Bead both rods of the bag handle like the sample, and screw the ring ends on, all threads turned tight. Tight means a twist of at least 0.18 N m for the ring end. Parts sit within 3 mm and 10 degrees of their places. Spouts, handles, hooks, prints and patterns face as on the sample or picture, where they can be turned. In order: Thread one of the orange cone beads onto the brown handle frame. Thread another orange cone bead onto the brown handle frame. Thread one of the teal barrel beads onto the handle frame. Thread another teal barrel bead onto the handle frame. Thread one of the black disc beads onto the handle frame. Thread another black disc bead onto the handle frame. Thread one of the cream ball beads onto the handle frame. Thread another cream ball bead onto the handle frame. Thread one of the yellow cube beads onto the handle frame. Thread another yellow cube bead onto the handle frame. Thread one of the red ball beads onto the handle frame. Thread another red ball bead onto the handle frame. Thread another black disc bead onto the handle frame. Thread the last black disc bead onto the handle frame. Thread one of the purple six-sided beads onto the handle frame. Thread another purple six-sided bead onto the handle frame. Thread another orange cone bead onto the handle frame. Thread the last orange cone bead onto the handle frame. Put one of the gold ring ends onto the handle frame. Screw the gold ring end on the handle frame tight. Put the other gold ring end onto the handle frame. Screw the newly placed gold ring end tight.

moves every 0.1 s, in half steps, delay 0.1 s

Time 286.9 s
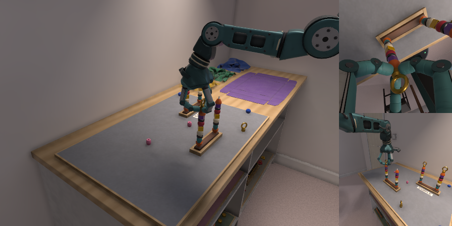C527 R530585427522597494595477477011t500487635i512507636m488507636e593522397

hold
hold
R501500499
hold
R501500499499498499500t500502499i495497496m505498497
R500500500499494499500t500501500i499500500m501500500
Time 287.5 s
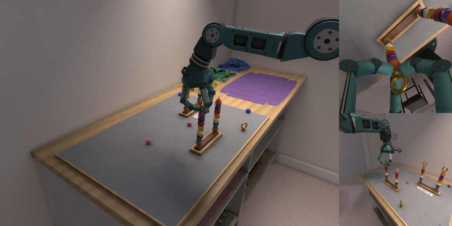C527 R530586427521598494594478472011t500487635i512507636m488507636e594522397

R500498500500470500500t500499500i501500500m499500500
R501498501500432500500t500498500i501501500m499501500
R503500500500402500500t500497499i502501499m498501499
R500500500500388500500
R500500500500382500500
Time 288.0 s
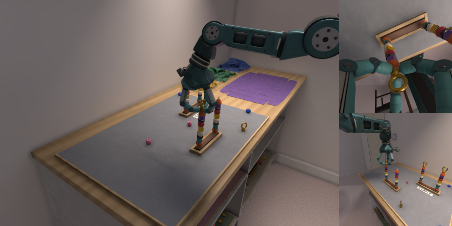C527 R530586427522597506595477523016t500484635i514508636m486508636e593520398

R499500501499380501500t500499500
R500500500499382501500
R499498501500382500500
R499500501500382500500t500500501
R499498501500382500500t500500501m499500501
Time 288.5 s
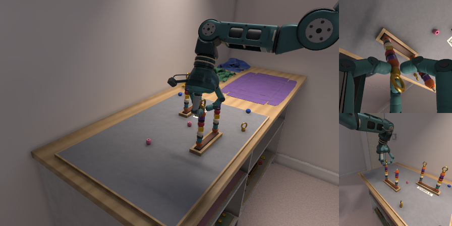C527 R530586427506597522526477594018t500483635i515509636m485509636e588515402

R500500500500382500500
R499500499500382500500i501500500
R499498499500382500500
R500498500499382499500
R500500500500382497500
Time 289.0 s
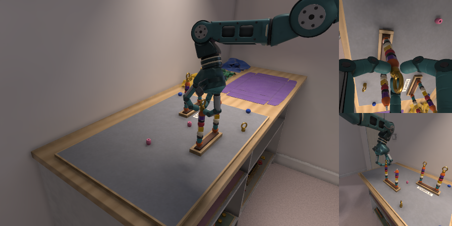C527 R529585427485597518439477575019t500483636i515509636m484509636e584510402

R499500499500382500500t500499500
R500500497500382500500
R501500499500384500500
R499498499500382500500
R499500499500382500500
